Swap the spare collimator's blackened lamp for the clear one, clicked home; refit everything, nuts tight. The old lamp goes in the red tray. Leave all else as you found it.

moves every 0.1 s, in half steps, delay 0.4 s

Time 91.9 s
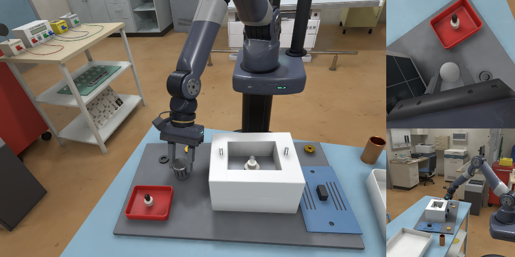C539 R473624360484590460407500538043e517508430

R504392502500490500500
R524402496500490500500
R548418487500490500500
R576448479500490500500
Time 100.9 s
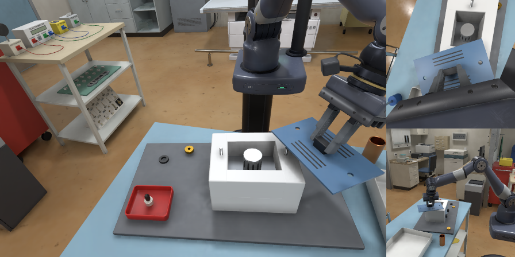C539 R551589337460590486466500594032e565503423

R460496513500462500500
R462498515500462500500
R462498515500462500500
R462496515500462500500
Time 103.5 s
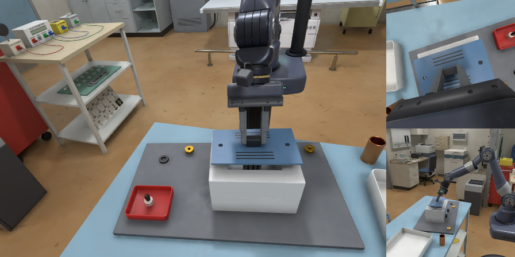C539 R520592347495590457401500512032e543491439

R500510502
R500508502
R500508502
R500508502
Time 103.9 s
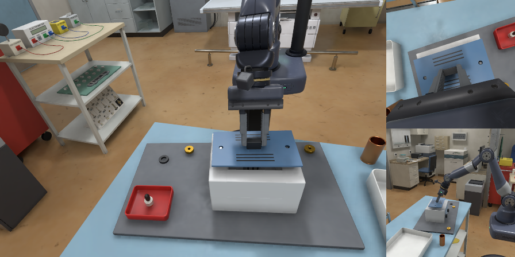C539 R520594347494590457401500512032e543492438

R500508502
R500508502
R500504502
hold
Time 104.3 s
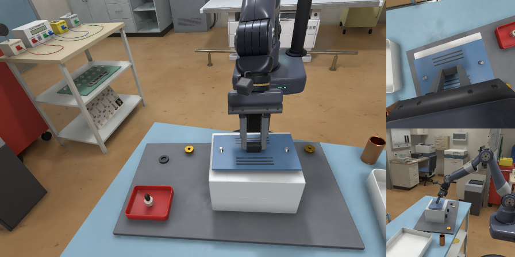C539 R520597347495590457401500512032e543493437

R500498502500500498500
hold
R500500502500500498514
hold
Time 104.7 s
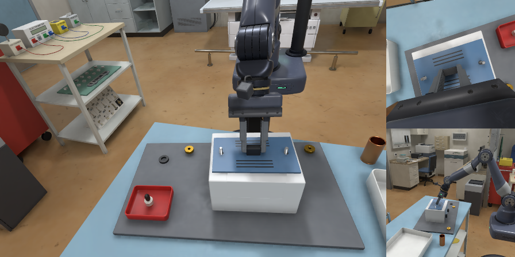C539 R520598347494590457401499512032e542493436

hold
hold
hold
hold
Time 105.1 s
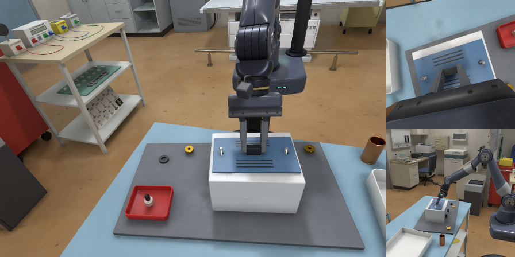C539 R520598347495590457401500512034e542493436

R500476504500498500500
R508454508502492500500
R538454523508476500500
R573470539516462500500
R591486549518454502500
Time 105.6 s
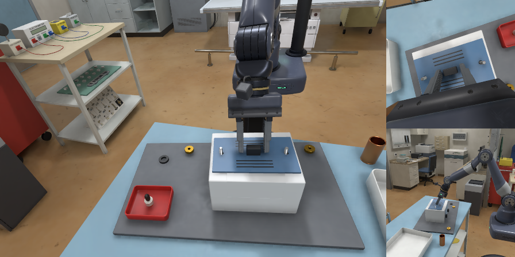C539 R520598347495590457401501512046e542494436

R597496554518450504500
R597500556518452504500
R595502554516452506500
R595516554516452506500
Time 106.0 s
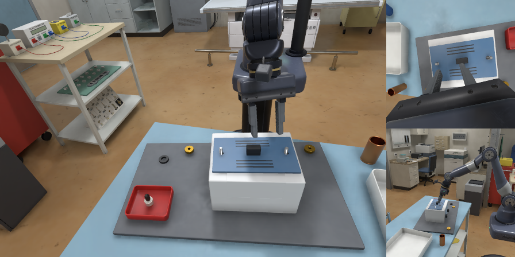C539 R531590352503593464400500492046e545490442

R589530553516452508500
R573554545516452510500
R555576535514452512500
R532592523512452512500
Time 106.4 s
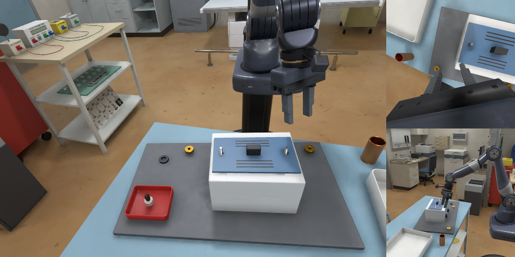C539 R552591364510597479410499456046e552487446

R514594512510456512500
R502576506508466510500
R498554504504474506500
R498532502502486504500
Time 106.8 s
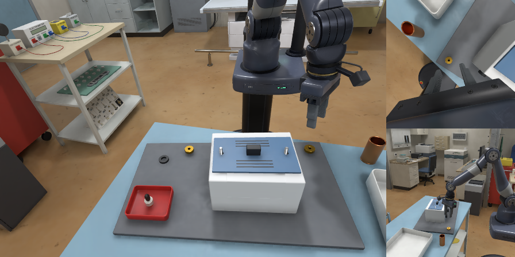C539 R567604372506600494432500426046e559489441

R498516502
hold
R498500502
hold
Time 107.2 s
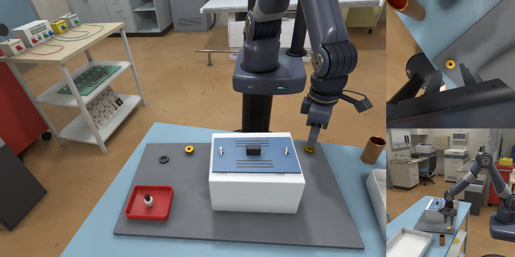C539 R568620373501600500452500412046e562497430

hold
R500520504
R500542504
R500546504
R500534502498500500478
R500520502
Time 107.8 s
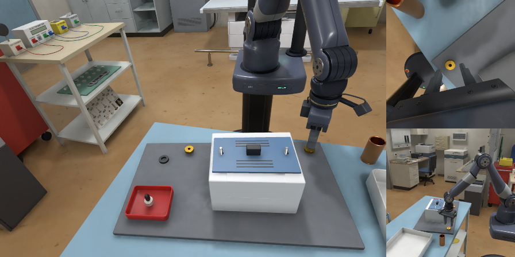C539 R568622373500600500452500412046e563499427

hold
R498500500
hold
hold
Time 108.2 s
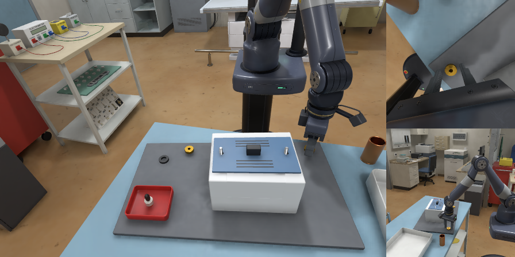C539 R568630374500600500452500412044e564503423

R498498502500500498494
hold
R500498502500500500500
hold
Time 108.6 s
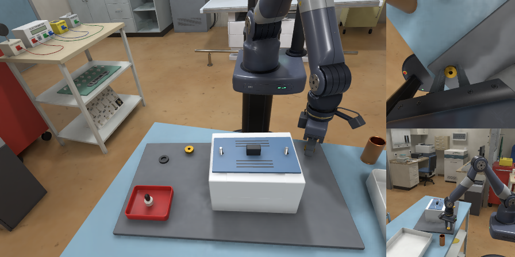C539 R568631374500600500452500412029e564503423

hold
hold
R498474500500496500500
R498446500500494500500
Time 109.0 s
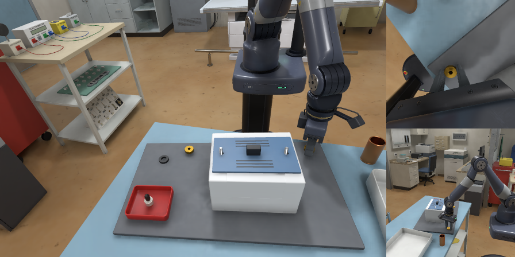C539 R568631374500600500452500412029e563503423

R498418502500488500500
R498400502500482500500
R494394498500478500500
R486394490500478500500
R468404473500478500500
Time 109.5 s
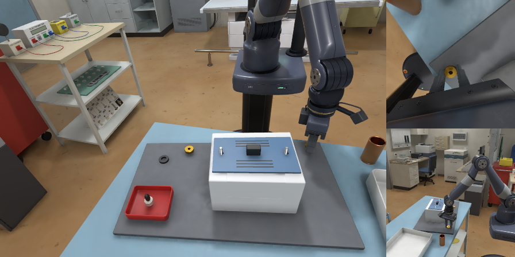C539 R568626374500600500454500411029e563500426

R451420455502480500500
R437446439502480500500
R427470431500478500500
R421486425498478500500
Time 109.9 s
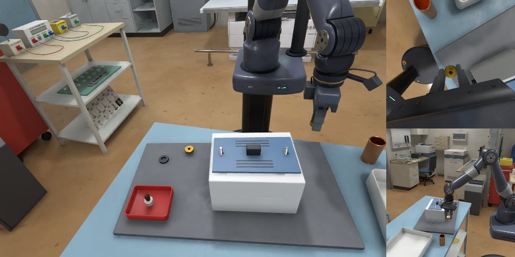C539 R567603372500600499468499405029e561491438

R423496427498480500500
R435506439500482500500
R451512455500486500500
R474514474498492500500
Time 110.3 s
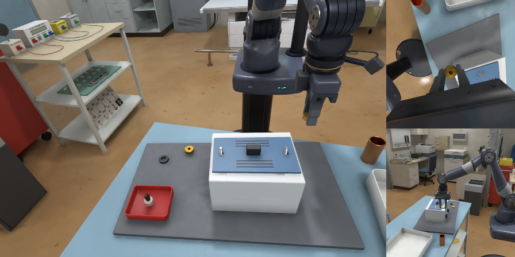C539 R554591360500600501484501401029e556493435

R490512492498496502500
R498506500
hold
hold
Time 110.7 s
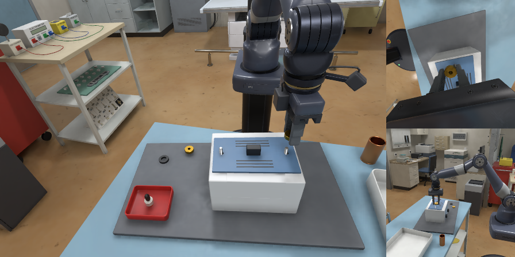C539 R540592347501600501498501400029e549502424

hold
R500500502
R500506502
R500510504
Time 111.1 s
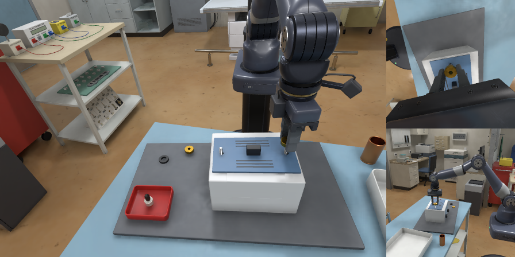C539 R538594345500600500499500400029e549503423

R500510504
R500508502
R500508502
R498510502
R498510502
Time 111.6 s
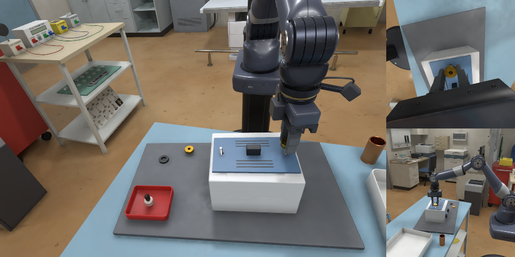C539 R539595345500600500499500400029e549503423

hold
R500500502
hold
hold
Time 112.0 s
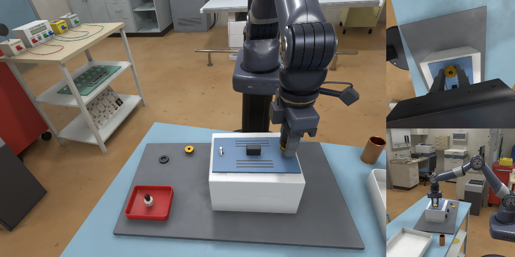C539 R538598345500600500499500400029e549504422

R500502502
R498506502500506498500
R498504502498546500500
R498502502498588500500
R498502502500608500500
R498502502500612500500
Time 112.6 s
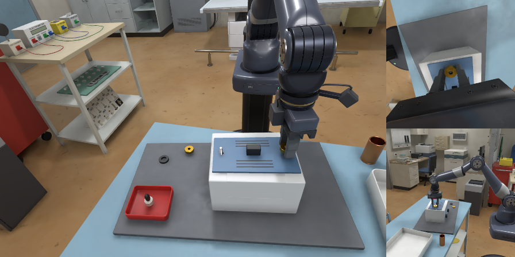C539 R539599345500600501499501400029e549504421

R498502502502612500500
R500502502502614500500
R500502502500612500500
R500502502500612500500
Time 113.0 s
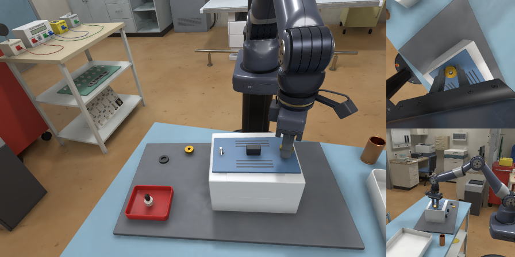C539 R539599345500600500448500414029e549504421

R500502502500614500500
R500502502502614500500
R500502502502612500500
R500502502500612500500
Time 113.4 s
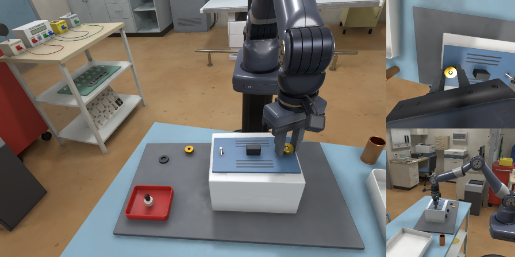C539 R538599345500600500402500481029e549504421

R500502502500614502500
R500502502500612500500
R500502502500610500500
R500502502500614500500
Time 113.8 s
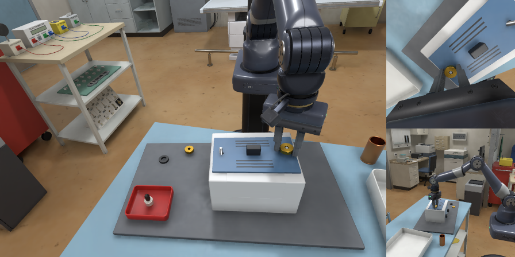C539 R538599345500600500420500560029e548505421

R500502502500614500500
R500502502500612500500
R500502502500612500500
R500502502500614500500
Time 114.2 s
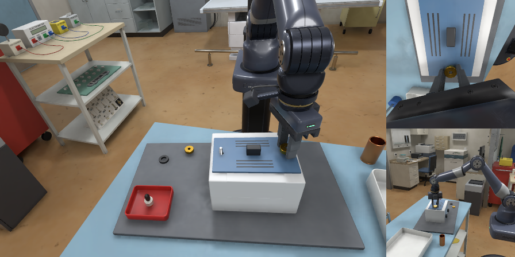C539 R538599345500600500491500600029e549504421

R500502502502610500500
R500502502502604500510
R500502500500560500508
R500500502500502500500
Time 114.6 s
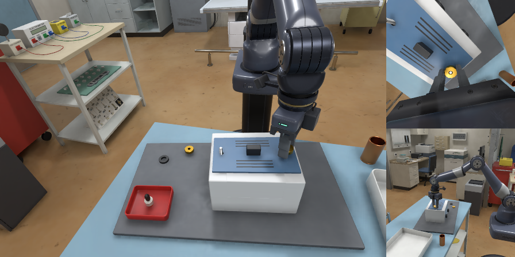C539 R538599345500600500569500573029e549504422

R500498502500448500500
R500498502498408500500
R498498502498392498500
R498496504500388498500
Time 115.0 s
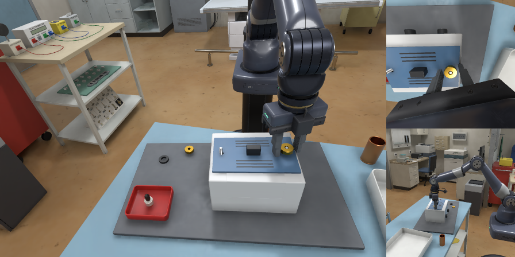C539 R538600345500600500599500515038e549505421

R498498502500388500500
R500498502500388500500
R500498502500388500500
R500498502498388500500
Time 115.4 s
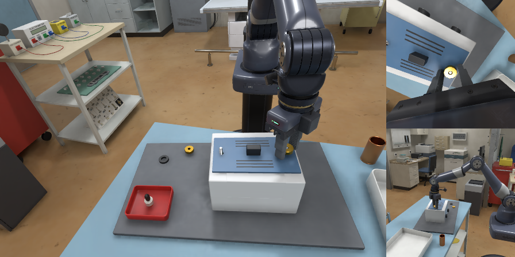C539 R539600345500600500575500566037e549505421

R500498502498390498500
R500498502500388500500
R498498502500388500500
R500498502500390500500
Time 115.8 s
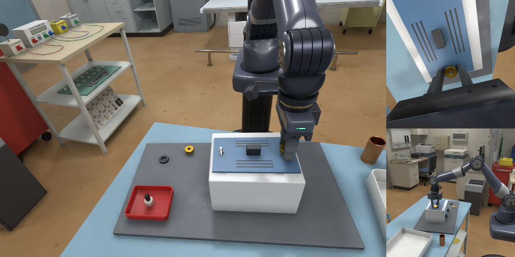C539 R538600345500600500500500600037e549505421

R498498502500390500500
R500498502500388500500
R500498504500388498500
R500498504500390498500
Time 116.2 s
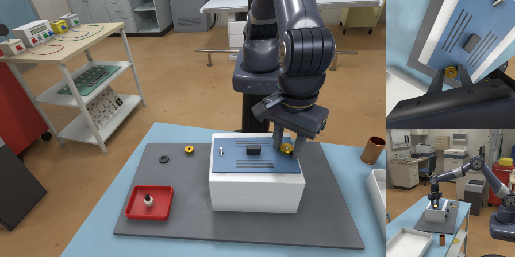C539 R539600345500600500426500567037e549505421

R498498502498388500500
R498498502498390500500
R500498502500388500500
R500498502500390500500
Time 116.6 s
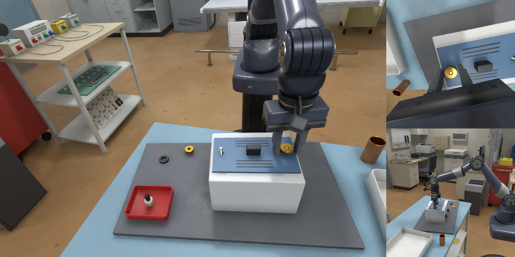C539 R539599345501600500402501480037e549505421

R500498502500390500500
R500496502500390500500
R500498502498390500500
R498498502498388498500
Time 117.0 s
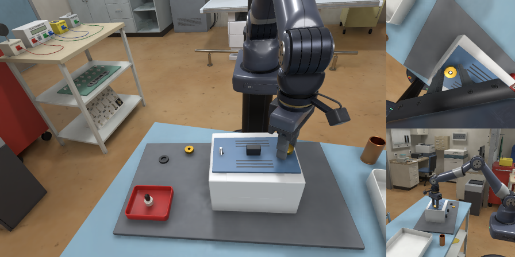C539 R538599345500600500441500419037e549505421

R498498502500390498500
R500498502500400500486
R500498502500444500500
R500498502500496500500
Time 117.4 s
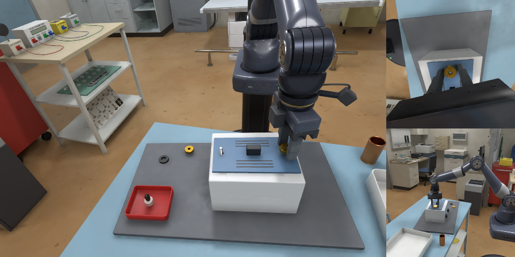C539 R539599345500600500520500402037e549504421

R500498502498552500500
R500498502498592500500
R500498502500610500500
R500498502500612500500
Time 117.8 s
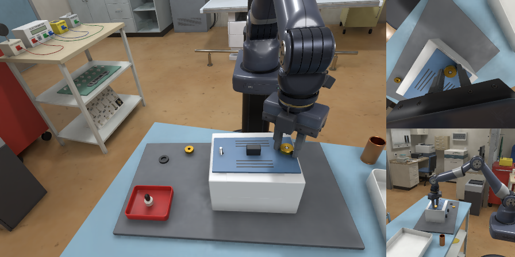C539 R538599345500600501576500435030e549505421

R500498502500610500500
R500498502502612500500
R500498502500610500500
R500498502500610500500
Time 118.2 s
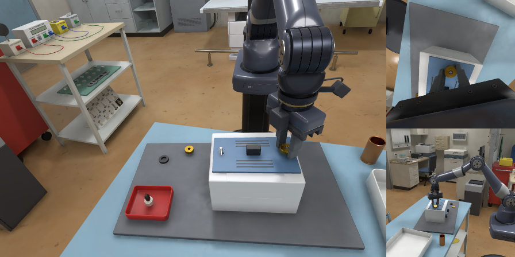C539 R538599345500600500528500404029e549504422

R500498502500612500500
R500498502500612500500
R500498502500610500500
R500498502500612500500
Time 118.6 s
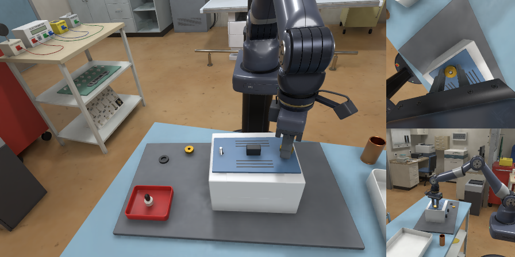C539 R538599345500600500448500414029e549504422

R500498502500610500500
R500498502500612500500
R500498502502612500500
R500498502502614500500
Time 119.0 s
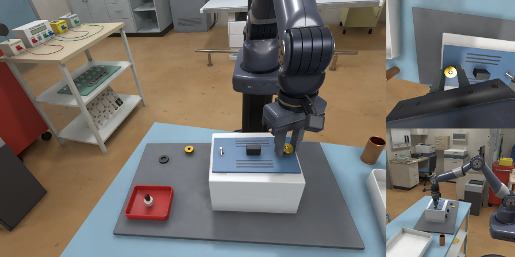C539 R538599345500600500402500482029e549504422

R500498502500610500500
R500498502500610500500
R500498502500612500500
R500498502500612502500
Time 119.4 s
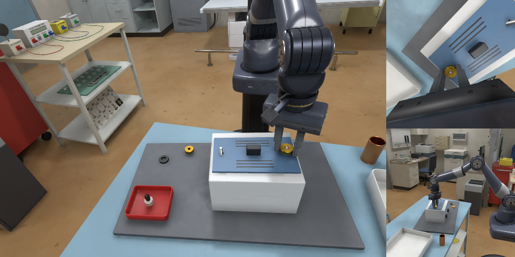C539 R538599345500600500420500561029e549504421

R500498502500612502500
R500498502500612500500
R500498502500610500500
R500498502500610500500
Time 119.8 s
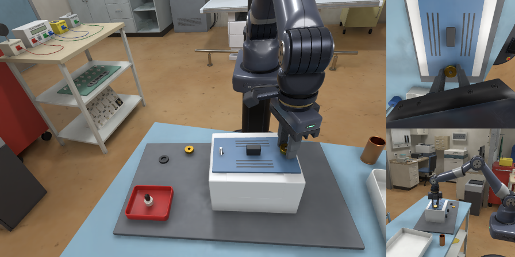C539 R538599345501600500492500600029e548504421

R500498502500612500500
R500498502500606500500
R500498502500566500500
R500498502500522500500
